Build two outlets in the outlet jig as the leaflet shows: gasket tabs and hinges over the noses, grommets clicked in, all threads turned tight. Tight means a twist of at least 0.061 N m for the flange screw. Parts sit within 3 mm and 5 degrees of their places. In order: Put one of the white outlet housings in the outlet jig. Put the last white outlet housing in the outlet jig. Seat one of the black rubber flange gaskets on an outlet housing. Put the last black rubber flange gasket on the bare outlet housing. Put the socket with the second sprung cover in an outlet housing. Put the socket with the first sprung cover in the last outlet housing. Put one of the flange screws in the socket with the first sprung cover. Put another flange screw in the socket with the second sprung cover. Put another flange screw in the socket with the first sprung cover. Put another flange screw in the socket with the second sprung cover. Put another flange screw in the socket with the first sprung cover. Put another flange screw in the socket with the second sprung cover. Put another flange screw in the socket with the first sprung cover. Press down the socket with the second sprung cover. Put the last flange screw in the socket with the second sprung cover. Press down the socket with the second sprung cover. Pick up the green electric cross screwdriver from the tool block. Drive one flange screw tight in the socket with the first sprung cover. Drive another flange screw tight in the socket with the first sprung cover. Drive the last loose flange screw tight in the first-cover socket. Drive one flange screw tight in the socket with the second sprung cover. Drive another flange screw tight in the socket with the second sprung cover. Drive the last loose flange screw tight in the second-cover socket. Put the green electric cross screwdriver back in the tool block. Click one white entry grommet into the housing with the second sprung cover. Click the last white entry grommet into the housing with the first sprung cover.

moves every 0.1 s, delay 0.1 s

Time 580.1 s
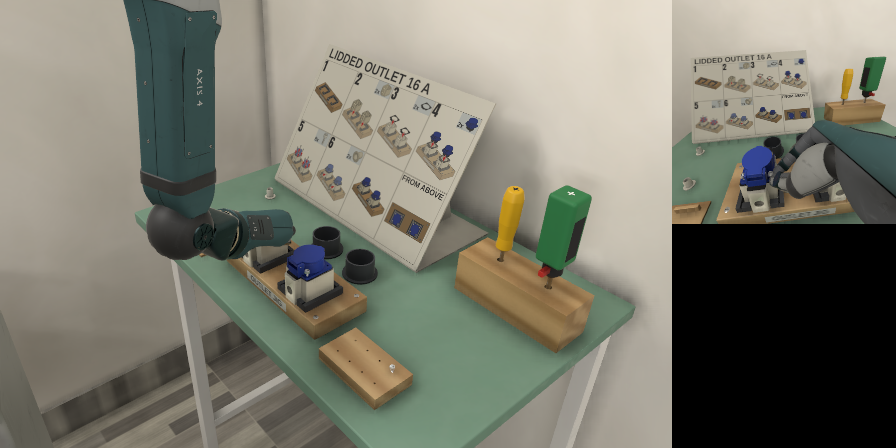C533 R480627440481571567596500528000t515539624i517552626m506544572e465503398

R500499502
R500500502
R500500502
hold
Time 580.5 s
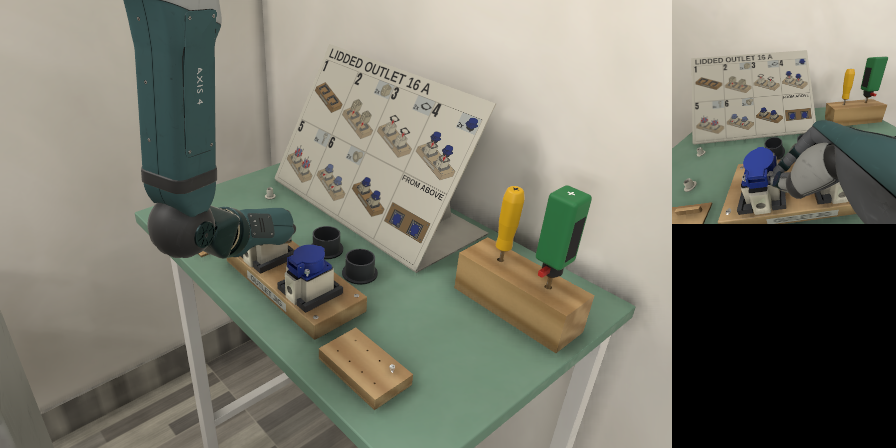C533 R480626441480571567596500528000t515540624i517551625m506544572e465503398

hold
hold
R501489493
R504478485499501498500t500497501i499504501m500500501
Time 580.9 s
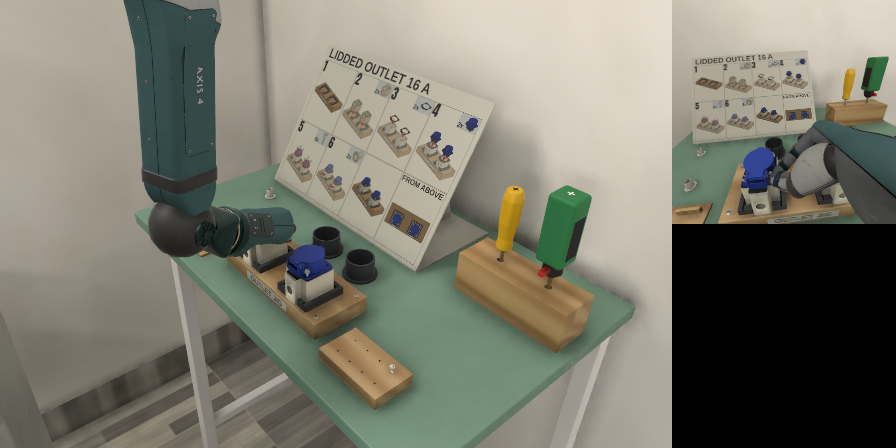C533 R480626441480571567596500528000t515540624i517551625m506544572e465503398

R515477477493499494500t500492500i499510500
R526483470486497490500t500491500i498513500m500500502
R534490464481495488500i499509499
R540495460479494487500
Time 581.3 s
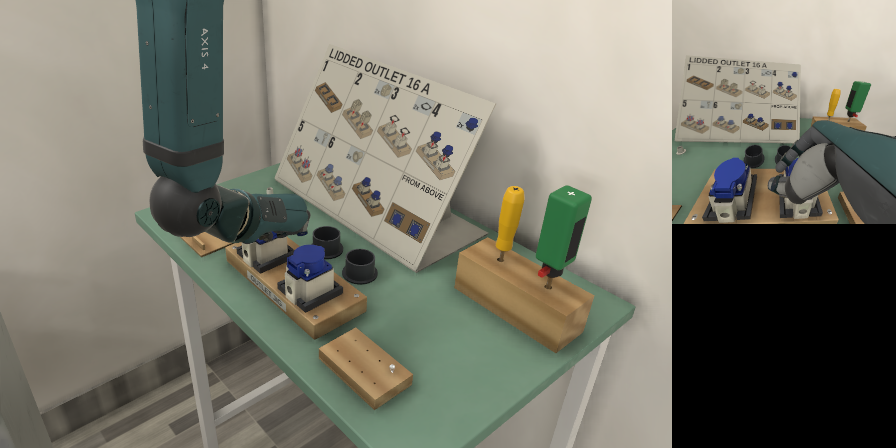C533 R489618429488582556595493531005t515532624i515561626m506544574e469492392

R542497458478493488500i500501500
R542498457477491489500
R543498457477490491500
R543500457477490492500
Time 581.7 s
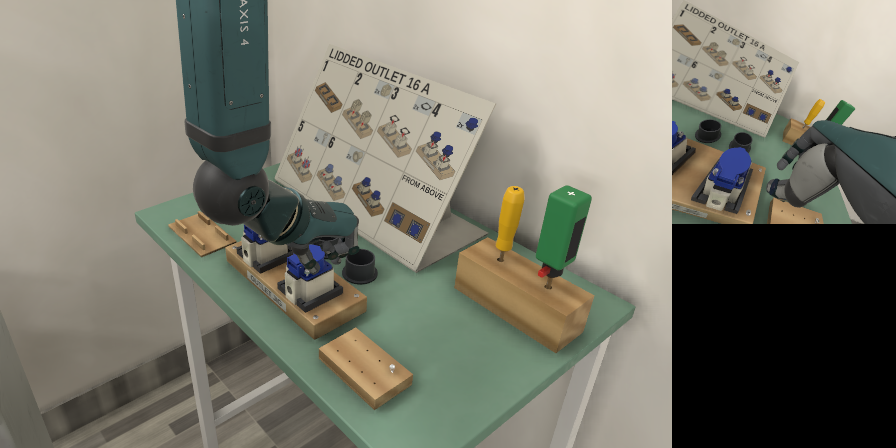C533 R507617410500597525588488546008t515530624i515563625m506544575e478483379

R541504458478489494500
R538510461480490496500
R528522472486492497500
R517533483492495498500
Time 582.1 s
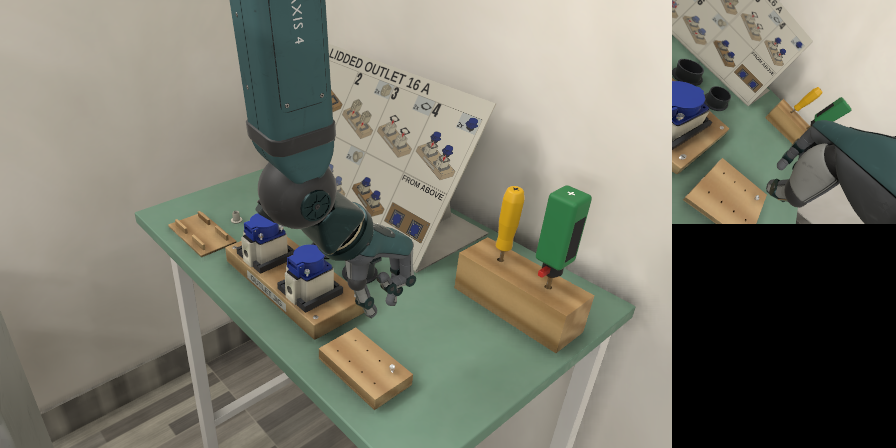C533 R525621393507600496579497561008t515530624i515563625m506544575e486481367

R508534492
R502531497499500500500
R500525499
R500518500
